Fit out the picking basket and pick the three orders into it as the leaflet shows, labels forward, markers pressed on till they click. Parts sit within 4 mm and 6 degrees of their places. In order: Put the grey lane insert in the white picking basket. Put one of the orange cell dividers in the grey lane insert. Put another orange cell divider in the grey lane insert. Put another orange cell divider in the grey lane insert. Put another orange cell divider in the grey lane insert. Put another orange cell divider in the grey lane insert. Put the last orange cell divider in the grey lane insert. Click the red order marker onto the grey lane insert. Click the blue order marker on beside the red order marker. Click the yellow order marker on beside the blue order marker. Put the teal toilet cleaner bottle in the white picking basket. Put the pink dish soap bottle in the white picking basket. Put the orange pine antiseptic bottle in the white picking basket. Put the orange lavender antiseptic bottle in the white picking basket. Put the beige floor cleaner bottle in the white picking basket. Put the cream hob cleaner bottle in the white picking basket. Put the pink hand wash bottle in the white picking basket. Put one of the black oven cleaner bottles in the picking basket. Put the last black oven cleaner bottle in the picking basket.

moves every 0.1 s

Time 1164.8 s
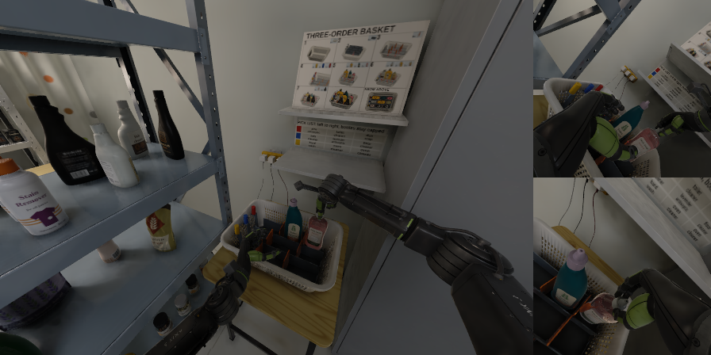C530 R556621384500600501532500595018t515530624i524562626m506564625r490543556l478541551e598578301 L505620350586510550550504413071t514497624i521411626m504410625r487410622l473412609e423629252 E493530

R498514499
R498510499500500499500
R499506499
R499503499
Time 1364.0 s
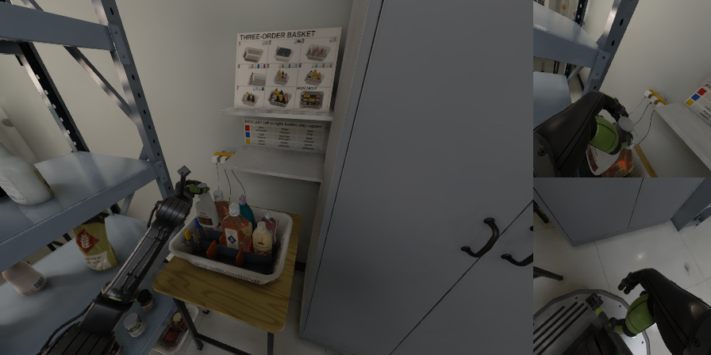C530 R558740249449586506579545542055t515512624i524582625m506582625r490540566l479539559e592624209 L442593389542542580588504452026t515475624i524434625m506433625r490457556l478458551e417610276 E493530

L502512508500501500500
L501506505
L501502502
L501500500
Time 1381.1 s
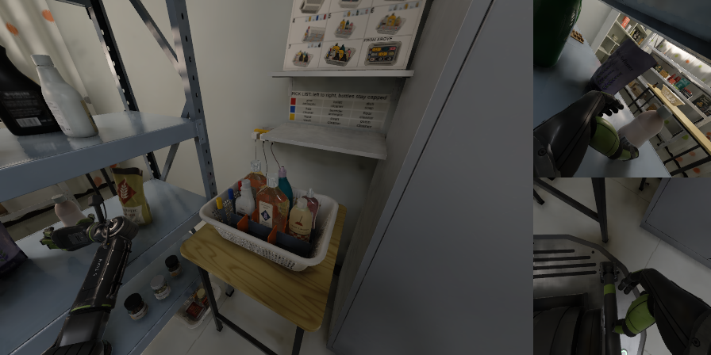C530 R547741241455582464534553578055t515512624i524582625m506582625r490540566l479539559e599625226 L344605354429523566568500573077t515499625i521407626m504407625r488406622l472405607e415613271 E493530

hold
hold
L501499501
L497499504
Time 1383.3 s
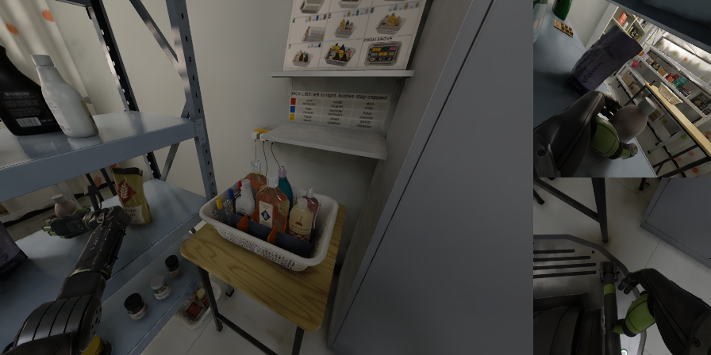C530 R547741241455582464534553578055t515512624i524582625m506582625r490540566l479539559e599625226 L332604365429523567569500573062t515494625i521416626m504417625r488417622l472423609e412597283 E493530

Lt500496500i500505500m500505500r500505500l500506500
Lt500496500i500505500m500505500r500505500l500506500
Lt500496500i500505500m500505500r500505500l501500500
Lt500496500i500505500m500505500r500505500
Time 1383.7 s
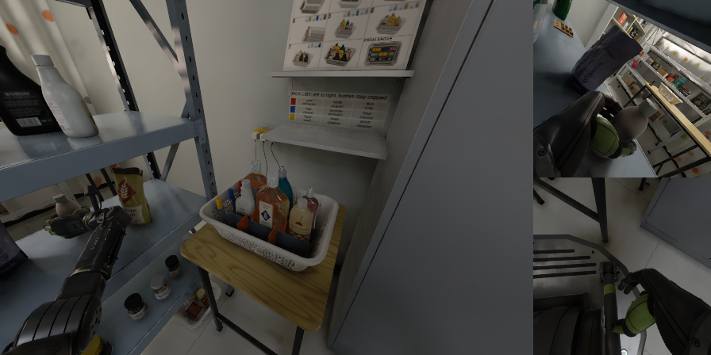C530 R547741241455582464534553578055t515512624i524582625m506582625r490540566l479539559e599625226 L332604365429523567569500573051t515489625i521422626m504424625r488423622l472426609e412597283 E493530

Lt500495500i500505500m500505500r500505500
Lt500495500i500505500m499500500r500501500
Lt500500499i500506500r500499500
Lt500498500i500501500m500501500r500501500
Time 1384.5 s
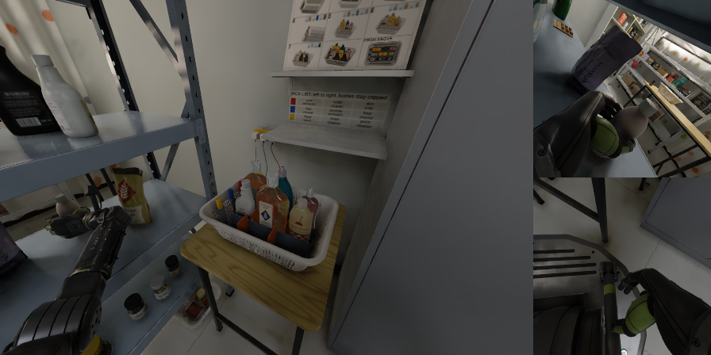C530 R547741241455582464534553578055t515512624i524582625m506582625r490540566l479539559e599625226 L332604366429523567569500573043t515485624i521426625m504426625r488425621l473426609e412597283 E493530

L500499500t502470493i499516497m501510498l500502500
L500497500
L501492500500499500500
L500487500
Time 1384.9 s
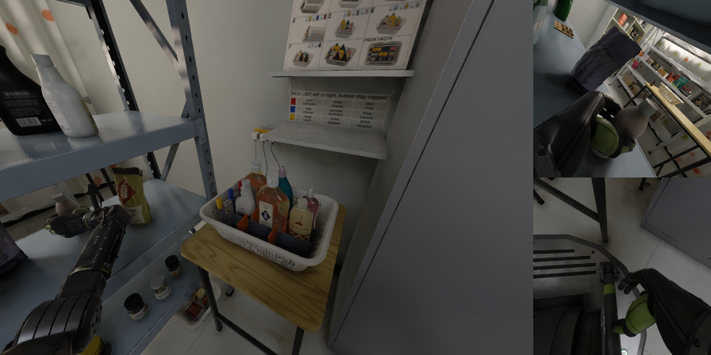C530 R547741241455582464534553578055t515512624i524582625m506582625r490540566l479539559e599625226 L333603366429523566568500573043t515485624i520426625m504426625r487425621l473427609e413597283 E493530

L500485499
L500487498
hold
hold
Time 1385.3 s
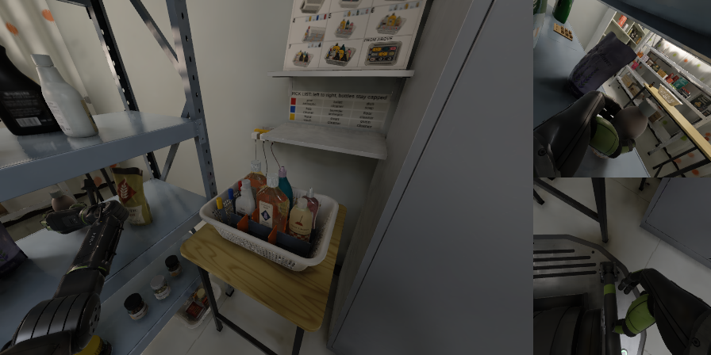C530 R547741241455582464534553578055t515512624i524582625m506582625r490540566l479539559e599625226 L332599365429523566568500573043t515485624i520426625m504426625r487425621l473427609e412596284 E493530

hold
hold
hold
L502497499
hold
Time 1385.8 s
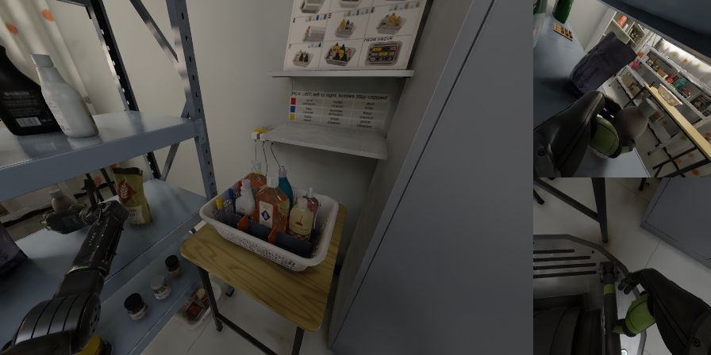C530 R547741241455582464534553578055t515512624i524582625m506582625r490540566l479539559e599625226 L332599365429523566568500573043t515485624i520426626m504426625r487425621l473427609e412597283 E493530

hold
hold
Rt500495500i500505500m500505500 L512497491
L523497480
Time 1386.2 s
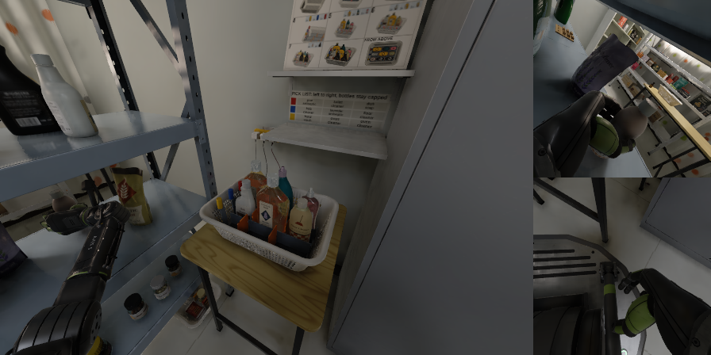C530 R547741241455582464534553578060t515510624i524584625m506584625r490540566l479539559e599625226 L336599363429523566568500573043t515485624i520426626m504426625r487425621l473428609e413599282 E493530

L531498471
L534497467
L537498465e508533469
L537498465
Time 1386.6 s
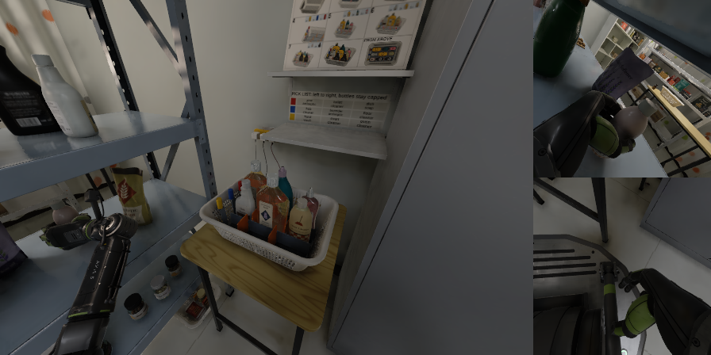C530 R547741241455582464534553578065t515507624i524587625m506587625r490540566l479539559e599625226 L351598348429523566568500573043t515485624i520426626m504426625r487425621l473428609e416616269 E493530

L537498465
L537498465
L537498465
L537499465e511518473
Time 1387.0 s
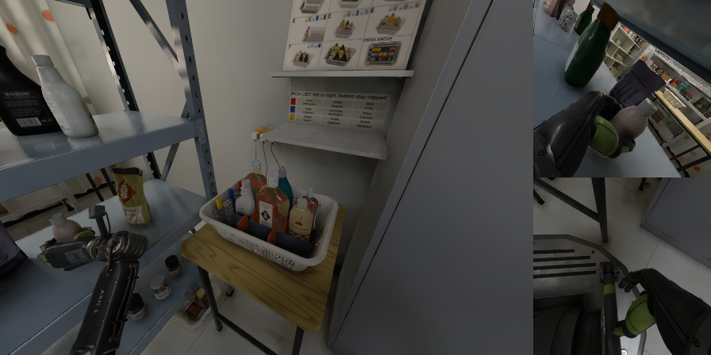C530 R547741241455582464534553578065t515507624i524587625m506587625r490540566l479539559e599625226 L367598333429523566568500573043t515485624i520426626m504426625r487425621l473428609e422626257 E493530

L538499465
L537498466
L538497467501500501500
L539495471501501501500e514510480
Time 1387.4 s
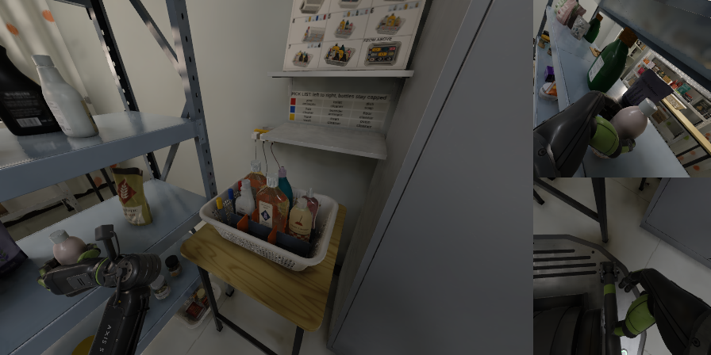C530 R547741241455582464534553578065t515507624i524587625m506587625r490540566l479539559e599625226 L384597318429522567569500573043t515485624i520426626m504426625r487425621l473428609e428632247 E493530

L540487483500504500500e513505493
L539478497500507500500e513501509
L535472512500508500500e512496523
L531468523500510501500
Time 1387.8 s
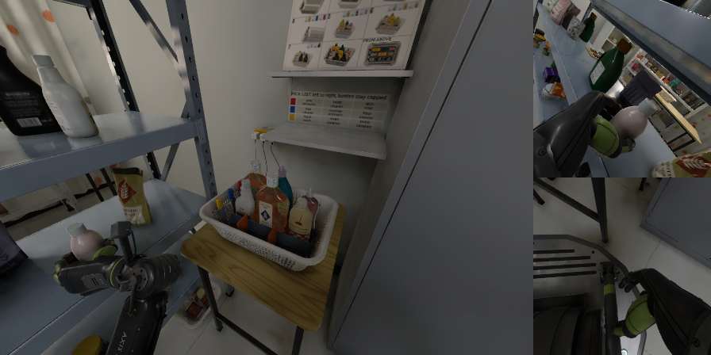C530 R547741241455582464534553578065t515507624i524587625m506587625r490540566l479539559e599625226 L400587319437522574576499565043t515485624i520426626m504426625r487425621l473428609e434633249 E493530

L530468527500511501500
L531471527500511500500
L534476526500512500500
L536481525500513500500e513490521
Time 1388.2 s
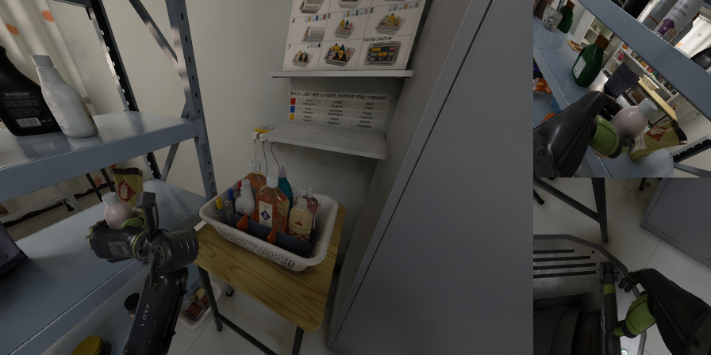C530 R547741241455582464534553578065t515507624i524587625m506587625r490540566l479539559e599625226 L415576331451523584586500550043t515485624i520426626m504426625r487425621l473428609e440628263 E493530

L539486523500514500500e513492516
L542491522500514500500e516494511
L543496521500514500500e511495508
L543499520501514500500e503495509
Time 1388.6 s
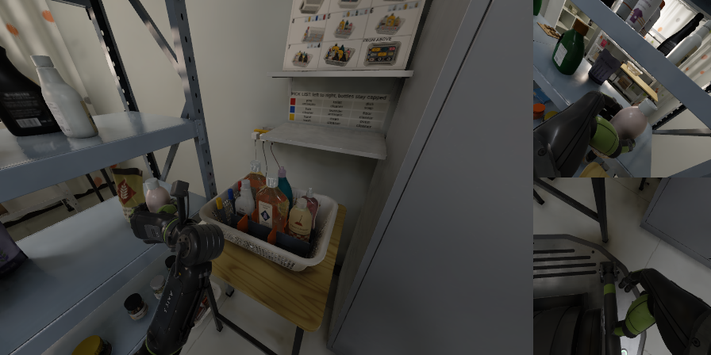C530 R547742241455582464534553578065t515507624i524587625m506587625r490540566l479539559e598625226 L434573341470522593595500531043t515485624i520426626m504426625r487425621l473428609e446625269 E493530

L542501519500514500500e501495508
L540502518500514500500e502494508
R500499500 L533501514500511500500e499494508
L524501511500508500500e500496506
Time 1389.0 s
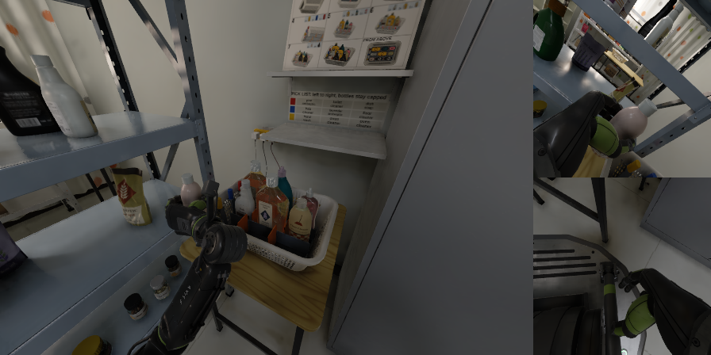C530 R547741241455582464534553578065t515507624i524587625m506587625r490540566l479539559e599625226 L452574348486522597599500514043t515485624i520426626m504426625r487425621l473428609e447622272 E493530

L512500506500505500500
hold
hold
hold
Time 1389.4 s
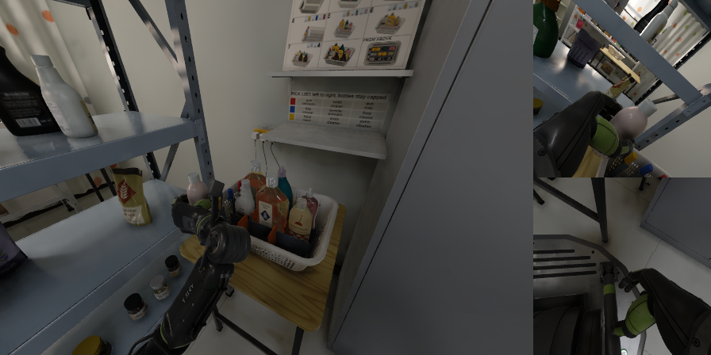C530 R547741241455582464534553578065t515507624i524587625m506587625r490540566l479539559e599625226 L454575349489522597599500511043t515485624i520426626m504426625r487425621l473428609e447621273 E493530

hold
hold
L497499500
R500499499 L496500500
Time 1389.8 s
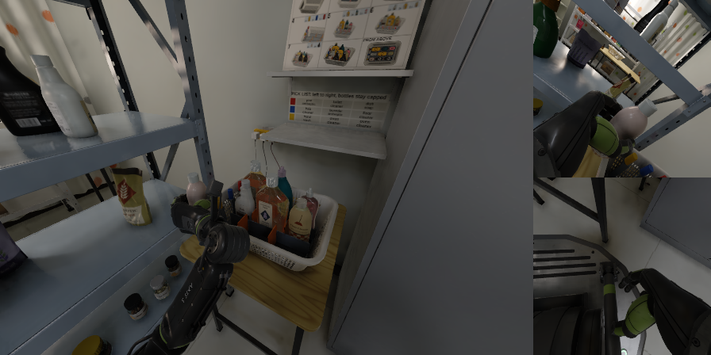C530 R547741241455582464534553578065t515507624i524587625m506587625r490540566l479539559e599625226 L453575349489522597599500511043t515485624i520426626m504426625r487425621l473428609e447622273 E493530

hold
hold
hold
R499497500 L500497500
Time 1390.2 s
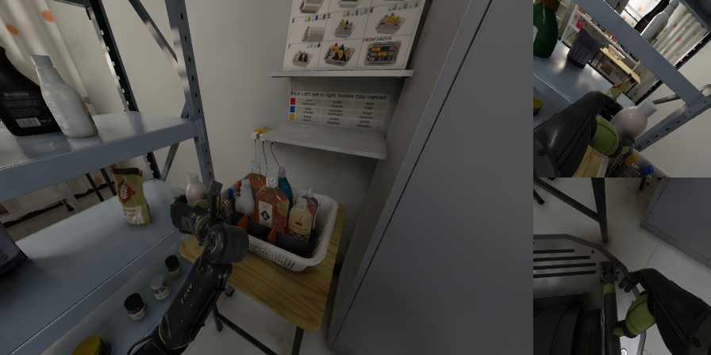C530 R547741241455582464534553578065t515507624i524587625m506587625r490540566l479539559e599625226 L453575349489522597599500511043t515485624i520426626m504426625r487425621l473428609e447622272 E493530

R499492500e500493500 L499492500e500492501
R500486500e499486500 L499485500e499485500
R500480500e500481500 L499479500e500480501
R499475500e503478500 L499475500e502478503
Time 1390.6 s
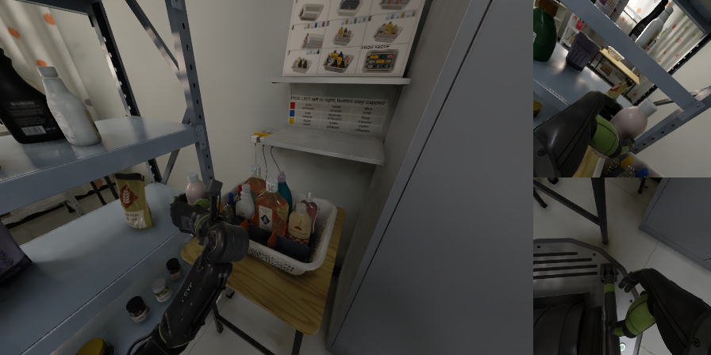C530 R547740241455582464534553578065t515507624i524587625m506587625r490540566l479539559e599626226 L453574349489522597599500511043t515485624i520426626m504426625r487425621l473428609e447622273 E493530

R500475500e503478500 L499474500e502478503
R500479500e500480500 L499478499e501479501
R500480500e499480500 L499480499e500480500
R499480500e499480500 L499480500e500480500
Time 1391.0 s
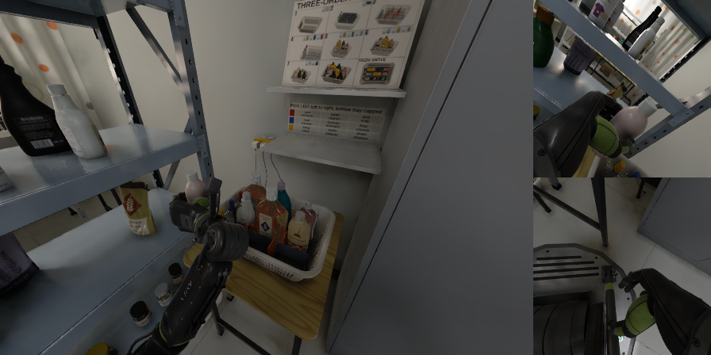C530 R547740241455582464534553578065t515507624i524587625m506587625r490540566l479539559e600626226 L453573349489522597599500511043t515485624i520426626m504426625r487425621l473428609e447622273 E493530

R499479500e500480500 L499479500e500479501
R500479500e500480500 L499478500e501479501
R500479500e500479500 L499478499e501479500
R500479500e500479500 L499478499e500479500
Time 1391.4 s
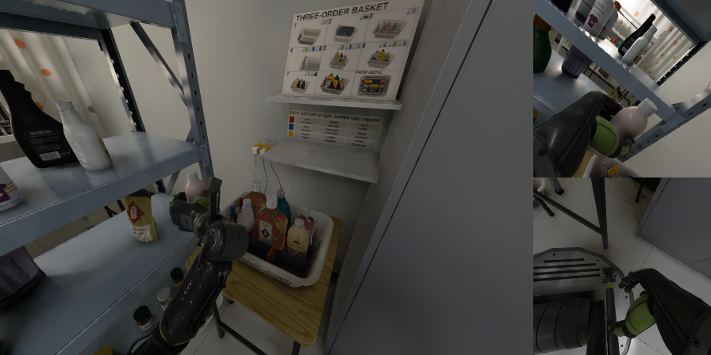C530 R547740241455582464534553578065t515507624i524587625m506587625r490540566l479539559e600626225 L453573349489522597599500511043t515485624i520426626m504426625r487425621l473428609e447622273 E493530

R499479500e500480500 L499479499e500479500
R499480500e500480500 L499480500e500480500
R499480500e500480500 L499480500e500480500
R500481500e499481501 L499481499e500481499
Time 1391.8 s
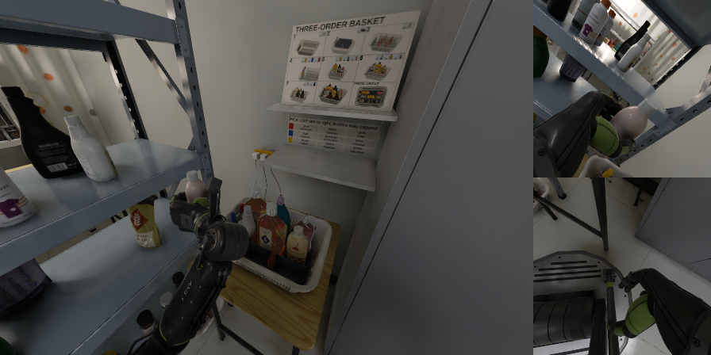C530 R547740241455582464534553578065t515507624i524587625m506587625r490540566l479539559e600626225 L453573349489522597599500511043t515485624i520426626m504426625r487425621l473428609e447622273 E493530

R500485500e496483501 L499485499t501470493i501516496m500510497l500501500e499482497
R499492499e495490500 L499491499e498489497
R499497499
hold
